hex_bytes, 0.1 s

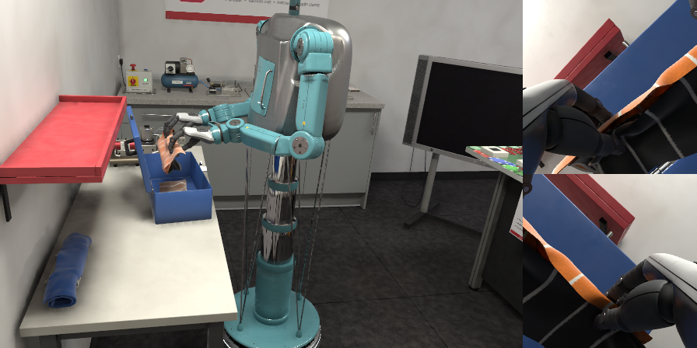R -314 535 1661, -61 76 -22, -71 -65 -27, 2, tips 15 44 125, 21 61 126, 4 60 126. L -262 536 1493, -62 76 -16, 74 64 18, 5, tips 15 -45 125, 22 -65 125, 5 -64 126. Base. Camera 768, 2 37 93, 100 -6 0

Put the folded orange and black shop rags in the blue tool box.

800800800800800800FFF800800800800800800800800800800800800800800800FFF8008008008008008008008008008057CA805
